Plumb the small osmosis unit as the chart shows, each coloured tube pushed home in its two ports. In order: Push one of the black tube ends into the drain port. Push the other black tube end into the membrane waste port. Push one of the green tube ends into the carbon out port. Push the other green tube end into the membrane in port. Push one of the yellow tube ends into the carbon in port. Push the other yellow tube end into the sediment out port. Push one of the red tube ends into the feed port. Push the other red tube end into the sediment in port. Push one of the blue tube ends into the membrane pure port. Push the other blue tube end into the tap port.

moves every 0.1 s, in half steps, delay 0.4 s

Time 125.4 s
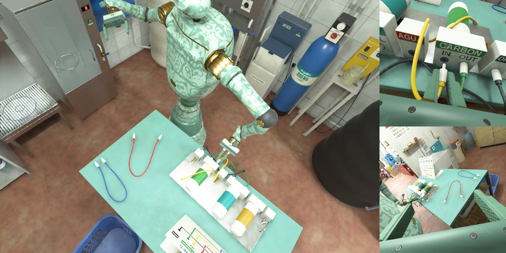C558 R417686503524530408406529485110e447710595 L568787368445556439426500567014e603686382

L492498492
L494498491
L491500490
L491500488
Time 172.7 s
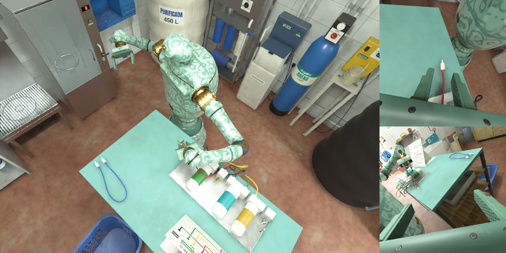C558 R417740503524530408406529485110e446768591 L513762381480571568591488540033e588741370

L503554536496486507500
L500554535495486505500
L500552535495488505500
L498546527497492503500
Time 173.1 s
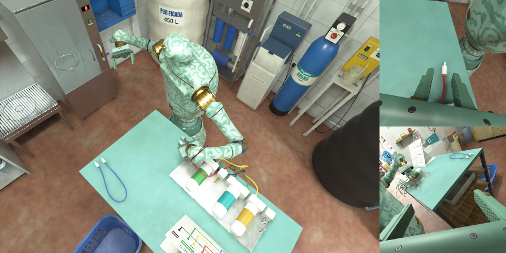C558 R417740503524530408406529485110e446768591 L513774389469572562586494550033e593755380

L494536518
L494528510
L497522505
L500518502
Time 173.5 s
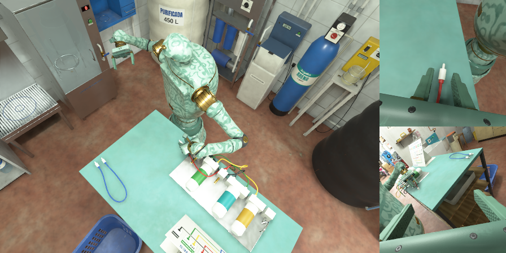C558 R417740503524530408406529485110e446768591 L514786397460572556581500558033e598765394

L500514500
L500514500
L500510500
L501504498
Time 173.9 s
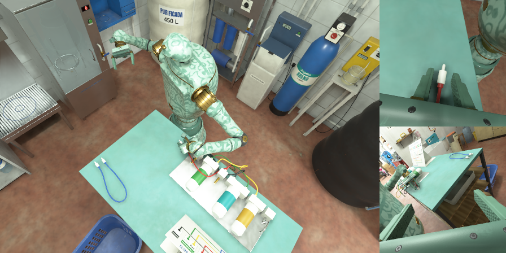C558 R417741503524530408406529485110e446768591 L512791399461575554581499558033e599766396

L501502498503498505467
hold
hold
hold
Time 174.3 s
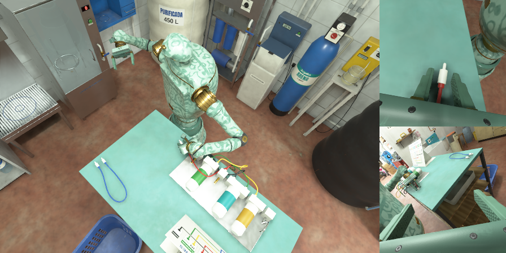C558 R417741503524530408406530485110e446768591 L512793399461574555581499558033e599767397

hold
L503502497503500503500
hold
hold
L501494498
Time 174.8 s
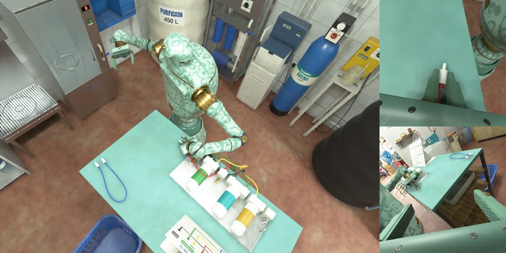C558 R417741503524530408406530485110e446768591 L512793399461574555581500559014e599767397

L501480498
L507456496505498505500
L515432494505496505500e502498501
L534412486510494508500e507498511
L547406481517490510500
L556408476520488514500
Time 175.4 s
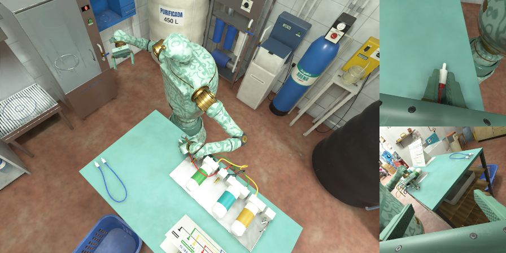C558 R417741503524530408406530485110e446768591 L512791400459572556581500559014e599767397

L563412472520486516500
L569416471521484518500
L571418471521484518500
L572418473518482516500
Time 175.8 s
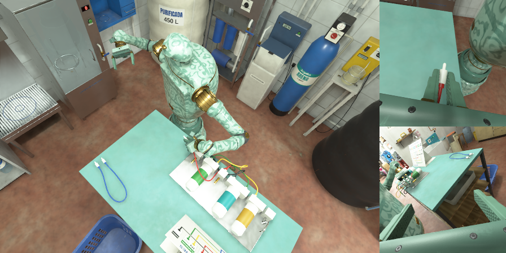C558 R417740503524530408406529485110e447768591 L520772396450564559576500564014e601767400

L572416475516480515500e512492516
L571414479513478513500e509494510
L570412481513476513500e510486506
L567410486511474512500e519472512
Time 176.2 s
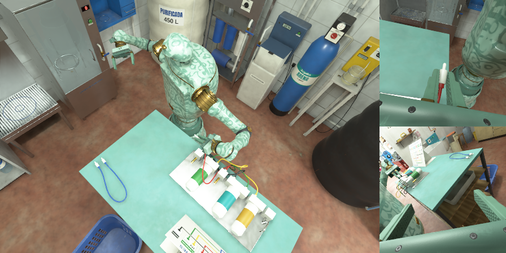C558 R417740503524530408406529485110e447768591 L535754389435548559567499574014e605765407

L566408490509472510500e519470510
L564408493508470506500e515470503
L565408495505468505500
L565410497503464503500
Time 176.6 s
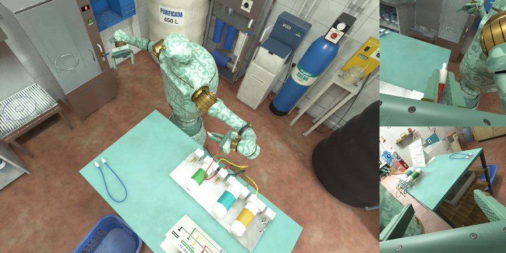C558 R417740503524530408406529485110e446768591 L550736384421536550552498585014e608763410

L569416496502458501500
L578428492504452499500
L585444488501446498500
L591480476499440496500
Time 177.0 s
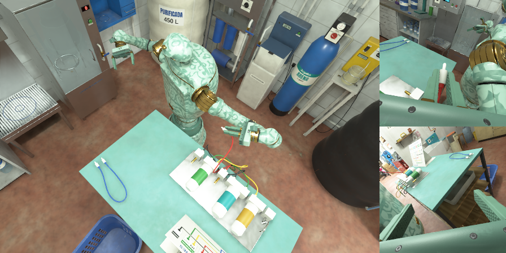C558 R417740503524530408406529485110e446768591 L564716382410531530530496595014e612756411

L593516466499440494500
L588546454498446492500
L580568448499452488500e498520544
L569580444499460486500e492528527
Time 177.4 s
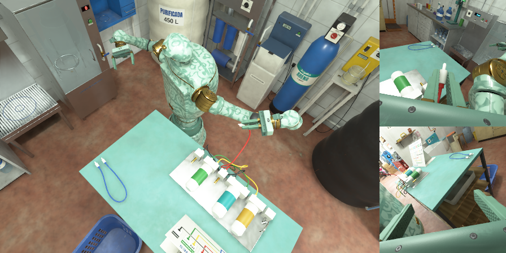C558 R417740503524530408406529485110e446768591 L582703380406533495493494600014e617746417

L562584442501466485500e492528516
L555586439502472483500e491526506
L551588438502476483500e490528494
L548588433504478483500e491524488
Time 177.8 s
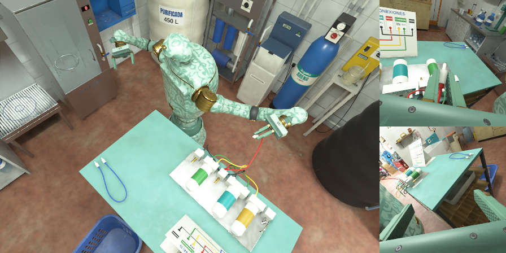C558 R417740503524530408406529485110e446768591 L600714369417538460456497590014e618746430

L543586432504480481500e493518481
L541586432504484481500e493516473
L539586431506486480500e493514469
L534586428506486480500e493512463
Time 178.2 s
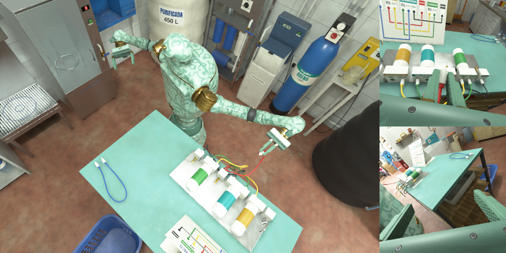C558 R417740503524530408406530485110e446768591 L612733356431547446439502579014e616752431

L532586429506488480500e489514462
L528584429506488482500
L526586430506490482500
L523586431506490482500
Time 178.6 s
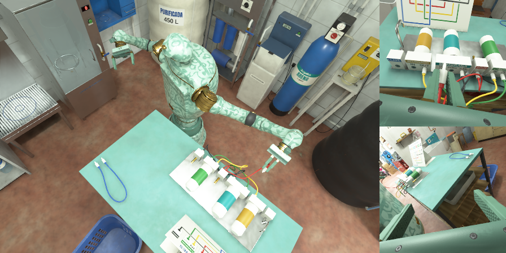C558 R417740503524530408406529485110e446768591 L621752342444558441431508572014e615756426

L515580435506492484500
L508568447505494488500
L501552463502496491500
L496534476
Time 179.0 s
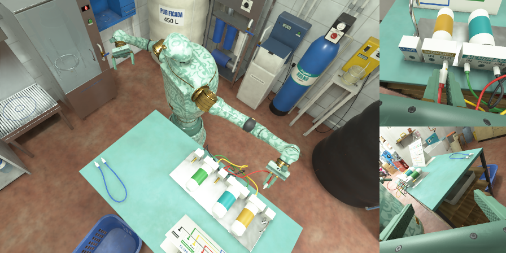C558 R417740503524530408406529485110e447768591 L627772327457567440428514568014e612758417

L497520486
L499508494
hold
hold
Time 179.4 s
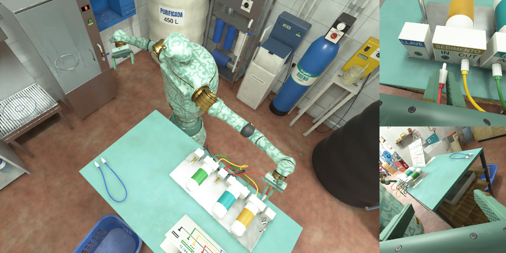C558 R417740503524530408406529485110e447768591 L628785317464572441427517566014e609759409

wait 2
L498500499501500498500
L495502497503498497500
L493502496503498497500
L493500496
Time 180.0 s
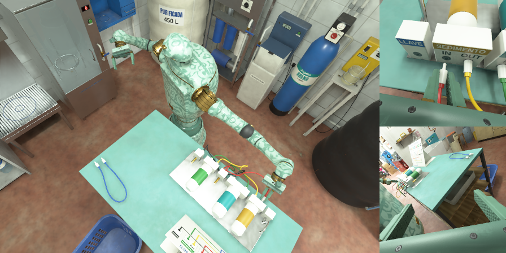C558 R417740503524530408406529485110e447768591 L628787315464572441427518566014e608760407

L492500494
L492500494500498500500
L492500492
L494500491
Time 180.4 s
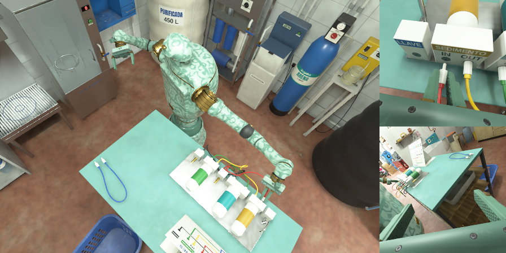C558 R417740503524530408406529485110e447768591 L627788315466574442426518565014e608760407

L494498491
L492500492
L489500490
L489500488
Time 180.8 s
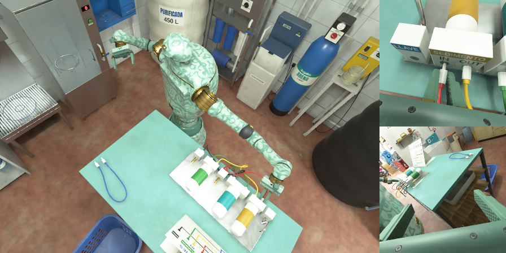C558 R417740503524530408406529485110e447768591 L625788313467574442426518564014e608761407

L489500488500502500500
L488500486
L486500485
L484500483
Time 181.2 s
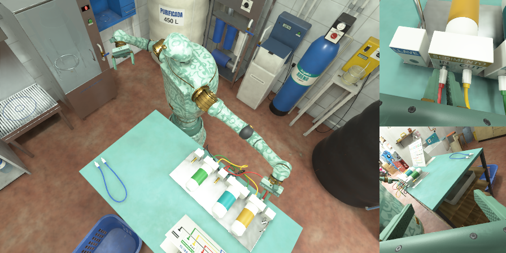C558 R417740503524530408406529485110e446768591 L624788312467574442425518564014e607761406

L486500483
L500500498500500500500
hold
hold
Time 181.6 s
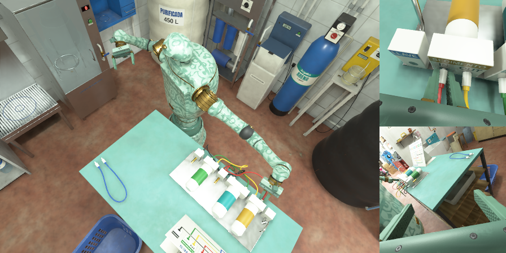C558 R417740503524530408406529485110e446768591 L623788311468575442426518565014e607760405

L495500497
hold
hold
L498500500499502502500
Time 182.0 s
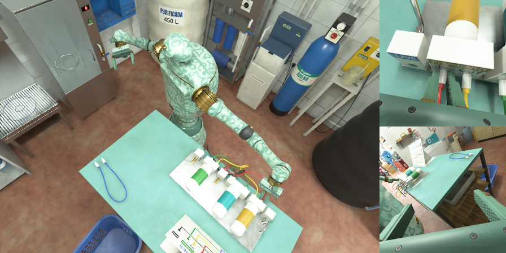C558 R417740503524530408406529485110e447768591 L623788311468575443426518565014e607760405

L500500502
L501500504
hold
hold
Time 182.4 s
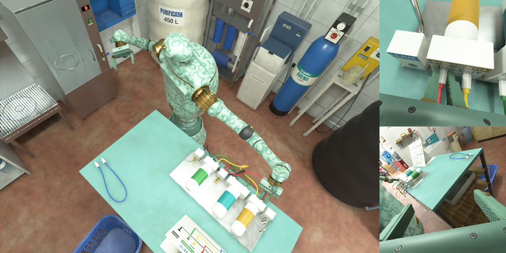C558 R417740503524530408406529485110e447768591 L623788311468575442426518565014e607760405

L500498500500500500500
hold
hold
hold
L500498502500500500510
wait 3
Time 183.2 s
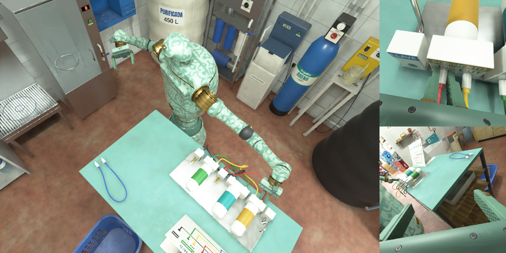C558 R417740503524530408406529485110e447768591 L623788311467574442426518565014e607760405

L502498501500500500504
L503490505
L503474514500502502500
L501454520500504502500
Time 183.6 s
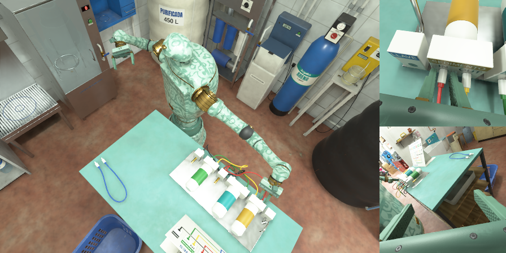C558 R417740503524530408406529485110e446768591 L623787311467574442426518565024e607760405

L491440531499508504500
L469434551498518511500
L443436563500526516500e515492538
L421450566501532520500e506506534
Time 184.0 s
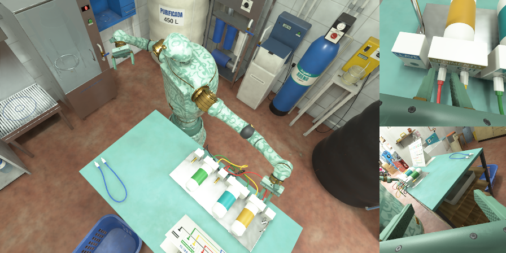C558 R417740503524530408406529485110e447768591 L624784313466574442426517565028e608759406

L405468560501534520500
L395480552500536518500
L391486543502534516500
L389488533503532514500e488522495
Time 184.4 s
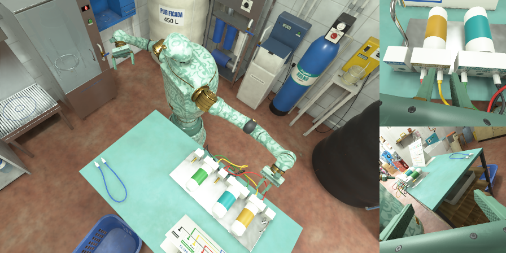C558 R417740503524530408406529485110e447768591 L615770324452571448435512575028e612756413

L386490523503532512500e482528484
L384492515502530510500
L385492511502528508500
L386494507503528505500
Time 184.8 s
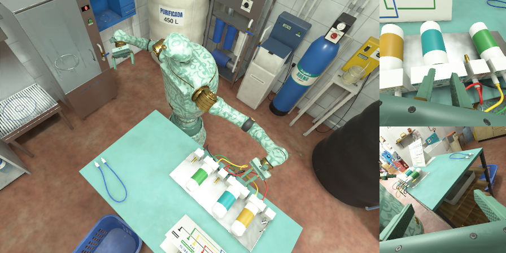C558 R417740503524530408406529485110e447768591 L592766334433564462454504589028e612760418

L387494502503526503500
L387492500501524504500e471514447
L387492500501524504500e466514444
L389492500500522502500e467504440
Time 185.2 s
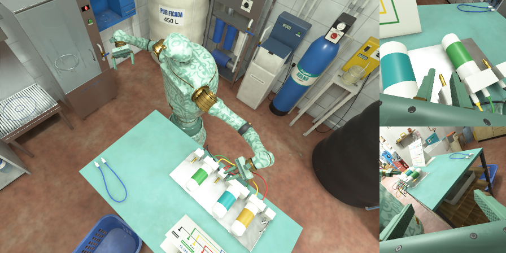C558 R417740503524530408406529485110e447768591 L568764338423560479474500597028e608765414

L388492498500522500500e467498440
L389492500502522500500e464492437
L391492499502522500500e462488435
L391490499500520500500
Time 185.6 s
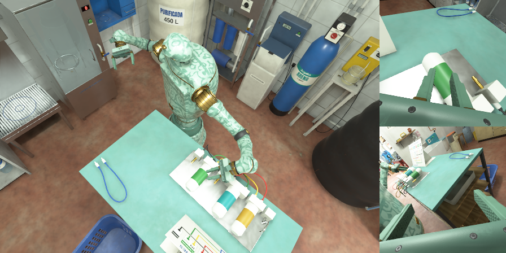C558 R417740503524530408406529485110e447768591 L543763338420559494492499600028e602767403

L389490502500520498500
L390490504501520498500
L392490503502518500500
L392492505500518500500e448458438
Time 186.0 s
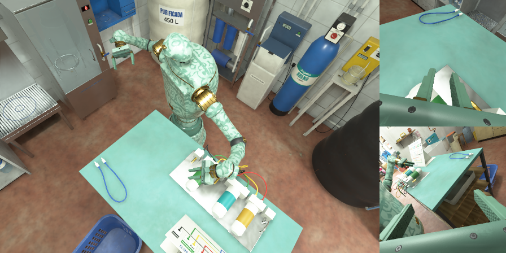C558 R417741503524530408406529485110e447768591 L519762338420560509509497600028e595765389

L395494507500516498500e445452441
L402494505500514498500e440458448
L407496506500514500500e428480458
L401498507500514500500e407504465
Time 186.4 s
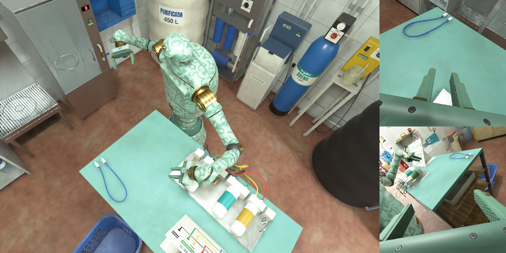C558 R417740503524530408406529485110e446768591 L495760339424561521524496597028e585757375

L396502511498512500500e395516472
L393504515498512500500e391518481
L392508520498512500500
L393512524498510500500
